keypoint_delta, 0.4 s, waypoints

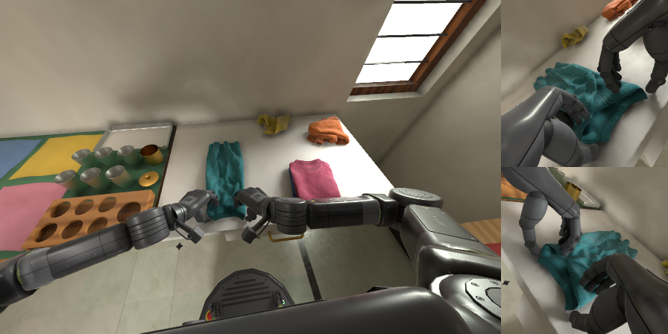R -22 530 248, -23 97 6, -57 -19 80, 40, tips 15 19 124, 21 75 126, 4 74 126, -13 75 121, -28 76 110. L -130 530 248, 21 97 12, -32 19 -93, 40, tips 15 -20 124, 21 -74 125, 4 -74 125, -13 -75 122, -28 -77 109. Base. Head -8 48. Camera 1381, 0 77 64, 100 -1 0

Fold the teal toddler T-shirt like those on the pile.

R499502502495498505505501492t500505501i500494500m500494500r500496500l500496500 L501502501502499508497502492t500495500i500504500m500504500r500505500l500505500 B500500500
